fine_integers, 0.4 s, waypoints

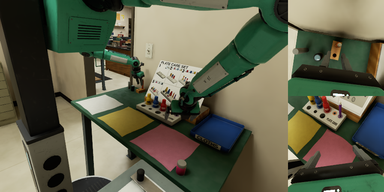R 357 -355 146, 40 39 -83, 71 -71 1, 110. L 713 263 85, 34 0 -94, 0 -100 0, 35. Base. Camera -231 -664 507, 68 63 -38, 69 -72 6
35658,-35451,14556,-26021,-10869,-7948,11000,71303,26255,8497,-30923,-9,-5449,3488,0,0,0

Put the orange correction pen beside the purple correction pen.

35676,-35468,14545,-26021,-10870,-7951,11000,75204,26180,7418,-30871,-134,-5509,3113,-1,-1,-1
